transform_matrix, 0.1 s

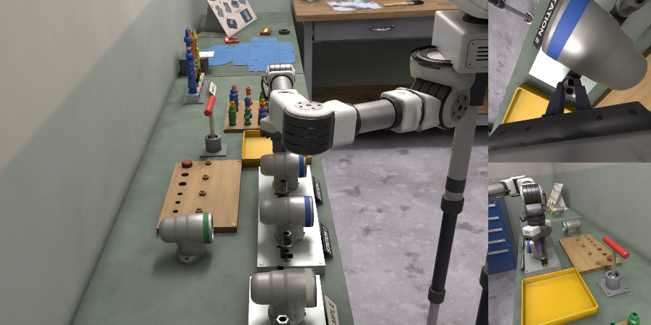R 582 -158 76, 0 0 -100, 69 72 0, 18. Base. Camera 600 1145 746, 6 -88 -46, -100 -4 -5
matrix: -0.723 0.691 0.001 0.582 0.691 0.723 0.000 -0.158 -0.001 0.000 -1.000 0.076; gripper: 0.018
base: 0.000 0.000 0.000

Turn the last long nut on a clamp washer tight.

matrix: -0.306 0.952 0.000 0.584 0.952 0.306 -0.009 -0.159 -0.009 -0.003 -1.000 0.076; gripper: 0.033
